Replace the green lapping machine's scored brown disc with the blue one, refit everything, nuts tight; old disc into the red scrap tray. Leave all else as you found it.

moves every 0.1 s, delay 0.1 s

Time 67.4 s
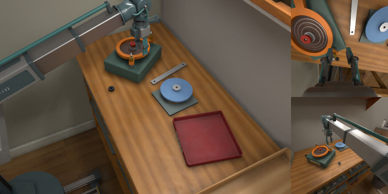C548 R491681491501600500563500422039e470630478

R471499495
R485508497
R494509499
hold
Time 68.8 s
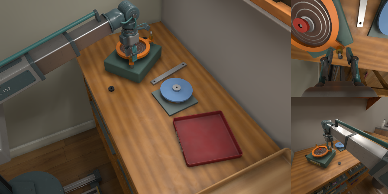C548 R483693490500600500563500422039e463640476

hold
hold
hold
hold
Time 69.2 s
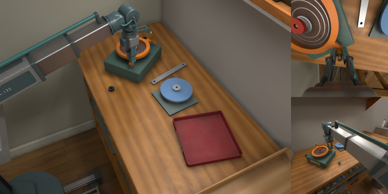C548 R483695490500600500563500422018e463642476

hold
hold
R500495500
R500488500
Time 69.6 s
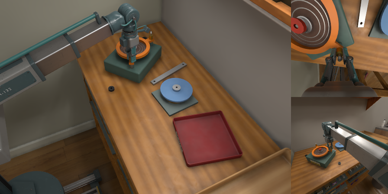C548 R483695490500600500563500422018e463642476

R500479500
R500473500
R500470500
R500470499
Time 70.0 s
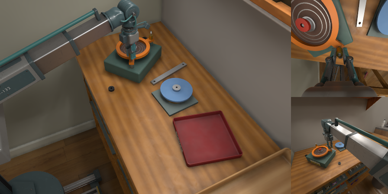C548 R483689490500600500563500422018e463637476

R502474492
R505483482
R510502467
R514523455
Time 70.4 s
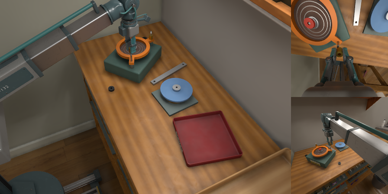C548 R484679487500600500563500422018e464629474

R516542451
R515553451
R513560457
R511564463
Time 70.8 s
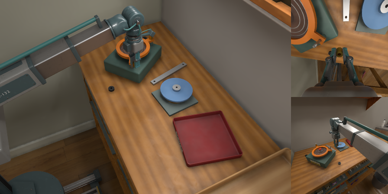C548 R489691471500600500563500422018e467639460

R509564472
R506561481
R503549490
R501535496
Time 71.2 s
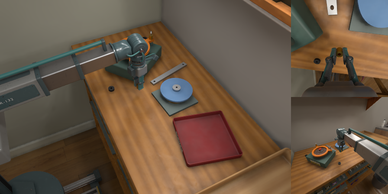C548 R492714460500600500563500422018e470659450

R500521499
R500512500
R500505500
hold
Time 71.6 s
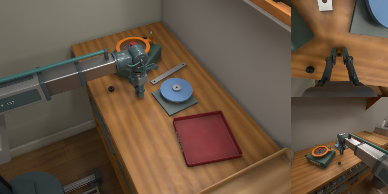C548 R492724459500600500563500422018e470667449

hold
R500501500500500500514
hold
hold
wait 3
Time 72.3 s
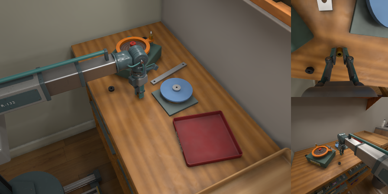C548 R492724459500600500563500422022e470667449

hold
hold
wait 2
R500487500
R500472501500500500506
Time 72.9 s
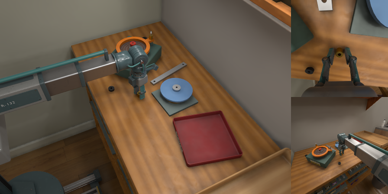C548 R492724459500600500563500422032e470668449

R502455509
R503446519
R507445534
R509449545
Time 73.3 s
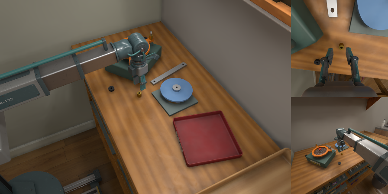C548 R494706465500600500563500422038e471652454

R511456555
R511462560
R512466563
R512470565
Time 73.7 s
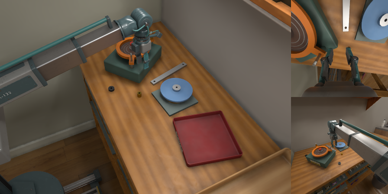C548 R497693482500600500563500422038e475642467

R513473567
R512477568
R513481569
R513484569
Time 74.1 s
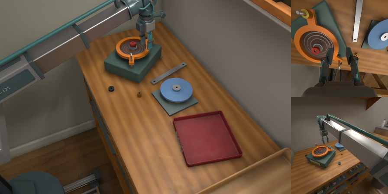C548 R502683506500600500563500422038e481632489

R512488565
R511493559
R508500545
R506506531
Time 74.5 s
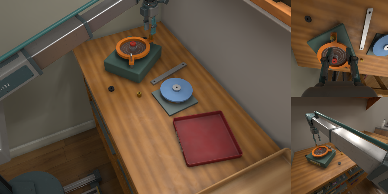C548 R507680530500600500563500422038e488628515

R503508516
R501508507
hold
hold
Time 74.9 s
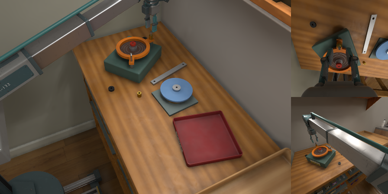C548 R507682534500600500563500422038e489630519

hold
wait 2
R500517500
R500531500
R500536500
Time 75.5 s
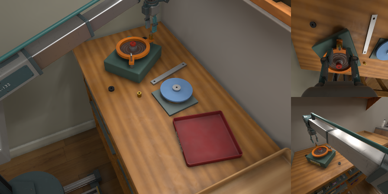C548 R507683534500600500563500422038e488631519

R500527500500500500462
R499516499
hold
R500502500
